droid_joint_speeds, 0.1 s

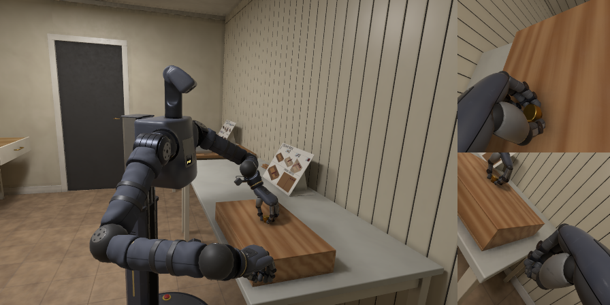R joints -1 54 16 89 110 -79 -71, 456 -406 133, 20 35 -91, 45 80 41, 0, tips 15 42 124, 21 51 126, 4 49 125, -12 51 121, -28 53 109. L joints 58 29 -79 120 30 -82 61, 452 7 105, 1 2 -100, -91 42 0, 18, tips 15 -30 123, 21 -63 124, 4 -64 125, -12 -58 122, -27 -60 109. Torso joints 714. Base. Camera 500 -1053 605, -19 96 -21, 98 21 4

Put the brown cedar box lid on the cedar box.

[-0.03, 0.00, 0.03, 0.02, 0.00, 0.00, 0.00, 1.00, 0.000, 0.000, 0.000, 0.000, 0.000, 0.000, 0.000, 0.000, 0.000, 0.000, 0.000, 0.000, 0.000, 0.000, 0.000, 0.03, 0.00, 0.03, 0.06, 0.04, -0.08, 0.01, 0.97, 0.000, 0.000, 0.000, 0.000, 0.000, 0.000, 0.000, 0.000, 0.000, 0.000, 0.000, 0.000, 0.000, 0.000, 0.000, 0.001, 0.000, 0.000, 0.00]
